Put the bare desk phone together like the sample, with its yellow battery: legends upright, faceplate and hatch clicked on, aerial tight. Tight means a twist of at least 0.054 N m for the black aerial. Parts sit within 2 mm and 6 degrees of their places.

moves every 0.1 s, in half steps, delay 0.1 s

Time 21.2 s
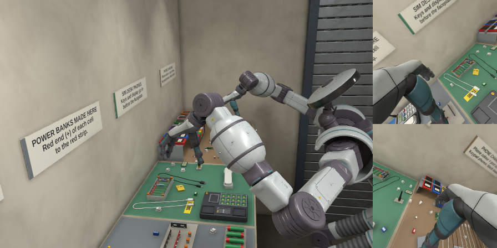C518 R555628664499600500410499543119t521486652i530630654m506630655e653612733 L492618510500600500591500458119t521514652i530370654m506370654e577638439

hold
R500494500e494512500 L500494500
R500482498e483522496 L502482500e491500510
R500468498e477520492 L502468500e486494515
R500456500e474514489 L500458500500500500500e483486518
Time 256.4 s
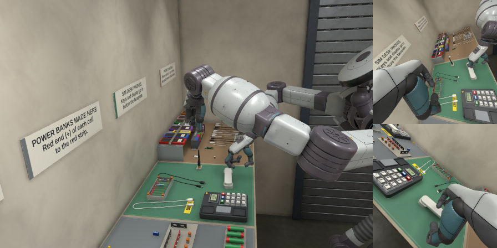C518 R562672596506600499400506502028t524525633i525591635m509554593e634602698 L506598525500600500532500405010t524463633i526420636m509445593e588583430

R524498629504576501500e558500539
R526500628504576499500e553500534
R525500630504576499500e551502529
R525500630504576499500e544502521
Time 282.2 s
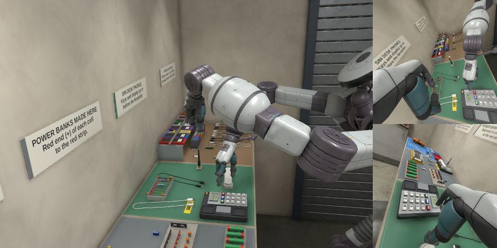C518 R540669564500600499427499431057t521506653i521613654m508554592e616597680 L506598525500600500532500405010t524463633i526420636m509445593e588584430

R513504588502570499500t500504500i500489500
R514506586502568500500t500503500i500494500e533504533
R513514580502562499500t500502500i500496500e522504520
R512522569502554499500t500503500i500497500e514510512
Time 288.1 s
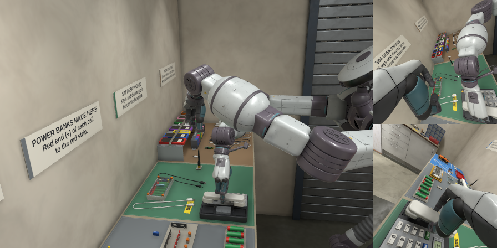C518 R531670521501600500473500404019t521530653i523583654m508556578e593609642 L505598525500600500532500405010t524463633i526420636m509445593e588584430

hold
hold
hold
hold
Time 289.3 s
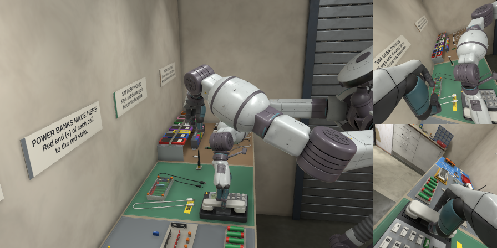C518 R531674520499600501478501402019t521530653i523583654m508556578e593611641 L505598525500600500532500405010t524463633i526420636m509445593e588584430

R500506500t503518496i502484496
R500502500
R500502500
R500502500
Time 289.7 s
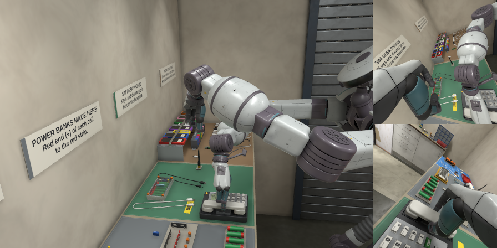C518 R531676520499600501478501402019t522531653i523583654m508556578e593612641 L505598525500600500532500405010t524463633i526420636m509445593e588584430

R500502500
R500502500
R502504500
hold
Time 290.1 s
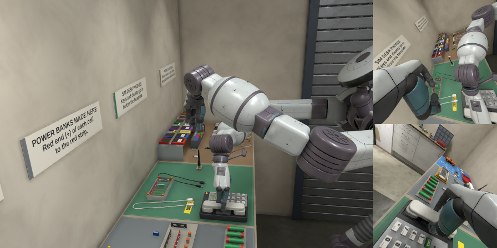C518 R531677519499600501478501402019t522531653i523583655m508556578e593613641 L505598525500600500532500405010t524463633i526420636m509445593e588584430

R500502500
R500504500
R500498500
hold
hold
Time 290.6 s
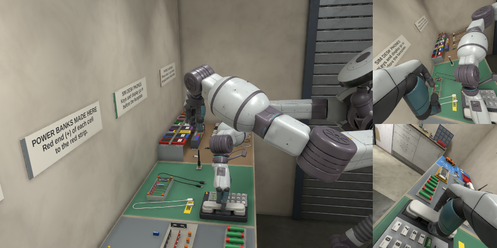C518 R531677520499600501478501402019t522531653i523583655m508556578e593613641 L506598525500600500532500405010t524463633i526420636m509445593e588584430

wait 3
R500498498
R500498498500498500500
hold
R500500498
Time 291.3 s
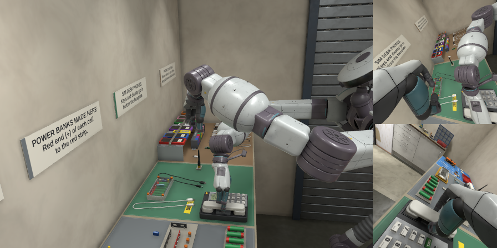C518 R531677519499600501479501402019t522531653i523583655m508556578e592613640 L505598525500600500532500405010t524463633i526420636m509445593e588584430

hold
hold
R500500500t502513497i502487497
Rt501504499i501496499
Rt500499500i500501500
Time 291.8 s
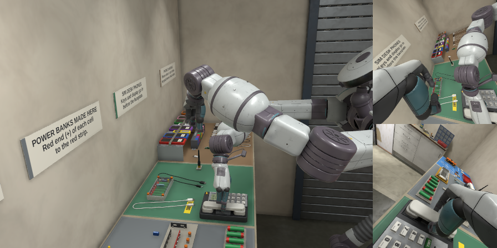C518 R531677519499600501479501402019t522531653i523583655m508556578e592613640 L505598525500600500532500405010t524463633i526420636m509445593e588584430

hold
Ri500501500
Rt500499500
Rt500497500i499503500
Rt500493500i499508500m500499504
Rt500491500i499510500m500498509
Rt500493500m500499510
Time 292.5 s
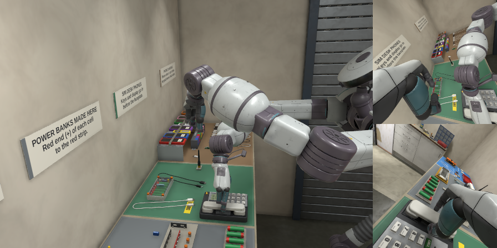C518 R531677519499600501479501402030t522523653i522592655m508555582e592613640 L505598525500600500532500405010t524463633i526420636m509445593e588584430

Rt500497500m500499509
Rm500500506
Rm500500504
hold
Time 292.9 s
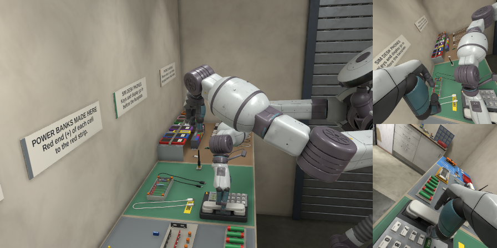C518 R531677519499600501479501402035t521520653i522596655m508554592e592613640 L505598525500600500532500405010t524463633i526420636m509445593e588584430

R500498500
R500488500m500500501
R500476500
R500464500
R500460500
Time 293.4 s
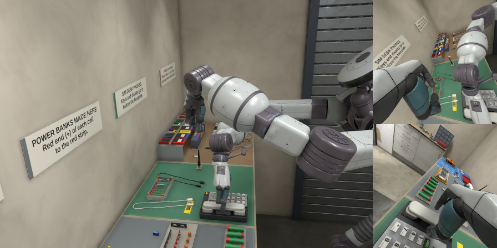C518 R531674519499600501479501402035t522520653i522596655m508554593e592612640 L505598525500600500532500405010t524463633i526420636m509445593e588584430

R500472500
hold
hold
hold
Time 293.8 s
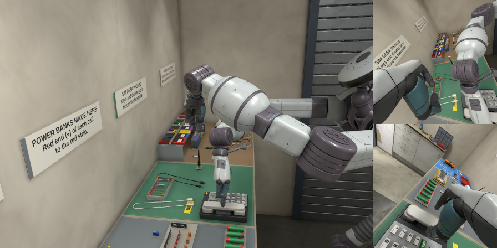C518 R531669519499600501479501402035t522520653i522596655m508554593e592609641 L506598525500600500532500405010t524463633i526420636m509445593e588584430

Rt500499500i500502500m500500501
Rt500492501i501510501m499501512
Rt500480502i505518502m498515539
Rt500472500i508524501m499550557
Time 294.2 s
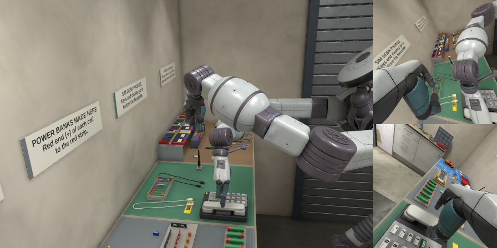C518 R531669519499600501479501402042t521516654i522602655m508554600e592609641 L506598525500600500532500405010t524463633i526420636m509445593e588584430

Rt500474498i507523498m500566549
Rt500485497i508515497m502559524
Rm502534503
Rm502515499
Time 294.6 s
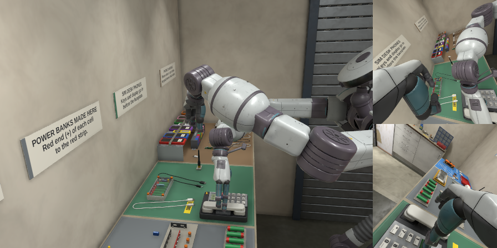C518 R531669519499600501479501402113t521488652i530627655m507615656e592609640 L505598525500600500532500405010t524463633i526420636m509445593e588584430

hold
R497492514t500505501i500498500m500496500e503488511
R493476537500504500500t500509501i500494500m500490500
R487462569500508500500t500512501i500492500m500489500
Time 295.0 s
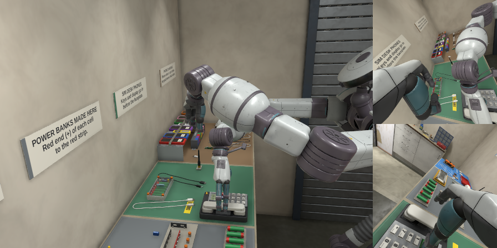C518 R531668521499600501479501402116t522489653i533624655m509627655e593607643 L505598525500600500532500405010t524463633i526420636m509445593e588584430

R480456598500510500500t500511500i500493499m500490500e528480569
R477464616500510498500t500511500i500493499m500490500e535484577
R476472622499512498500t500511500i500492500m500489500e538490578
R476484624499512498500t500511500i500490500m500489500e544496579
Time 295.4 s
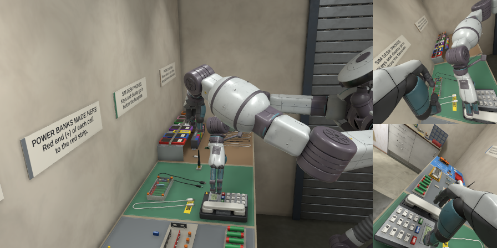C518 R527659543499600501472501404090t522504653i533615655m509613655e601604660 L506598525500600500532500405010t524463633i526420636m509445593e588584430

R473492625500512500500t500511500i500489500m500489500e544498573
R476498624502512500500t500511500i500490500m500489500e543504566
R476498624502512499500t500510500i500490500m500489500e543504560
R476498624500512498500t500509500i500490500m500489500e544502556
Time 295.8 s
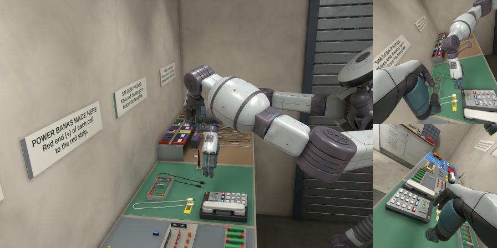C518 R523658567499600500464500407067t522515653i533603655m509601655e608604672 L505598525500600500532500405010t524463633i526420636m509445593e588584430

R475500626500514500500t500508500i500489500m500488500e544504554
R475500626500514500500t500509500i500489500m500494500e538504546
R476500624500512498500t500508500i500494500m500494500e535504540
R473498625500512500500t500503500i500494500e533502535
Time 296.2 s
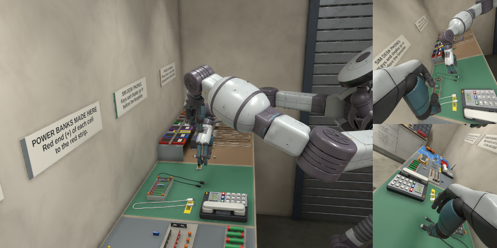C518 R518657595500600500455500411043t522526653i533591655m509588655e618605683 L506598525500600500532500405010t524463633i526420636m509445593e588584430

R476500624502512500500t500503500e533502533
R477502618502512500500t500503499i500496499m500497499e530504528
R478500604500512500500t500501500i500499500m500499500e520502519
R483496584500508500500t500501500
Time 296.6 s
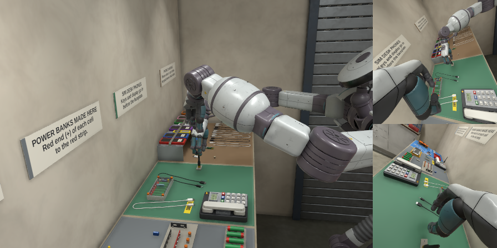C518 R513657621500600500447500415034t522531653i533585655m509585655e625607691 L506598525500600500532500405010t524463633i526420636m509445593e588584430

R487500561502506500500
R493502535
R497500514
hold
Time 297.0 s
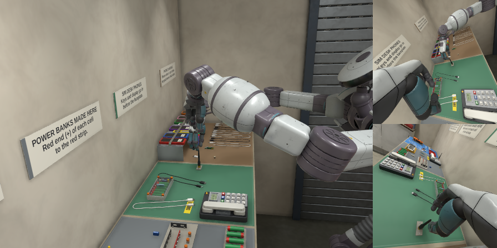C518 R510657636500600500443500418033t522531653i533585655m509584655e628607693 L505598525500600500532500405010t524463633i526420636m509445593e588584430

R500500500
hold
R504502501
R510506500500502500500
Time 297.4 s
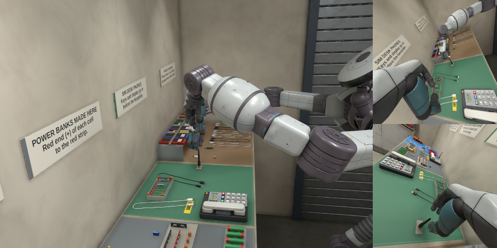C518 R510657636500600500443500418033t522532653i533585655m509584655e628607693 L505598525500600500532500405010t524463633i526420636m509445593e588584430

R510520502
R506540501
R502560499e500520500
R500568498e500522500
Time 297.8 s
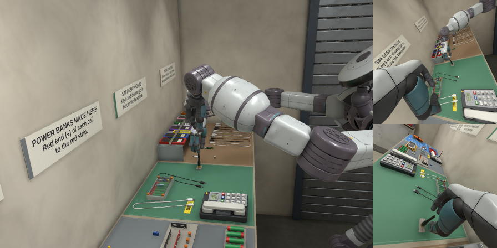C518 R512663636500600500442500418033t522532653i533585655m509584655e630610694 L506598525500600500532500405010t524463633i526420636m509445593e588584430

R500568500e499528498
R500562500e500528498
R500548500500500500500
R502540499
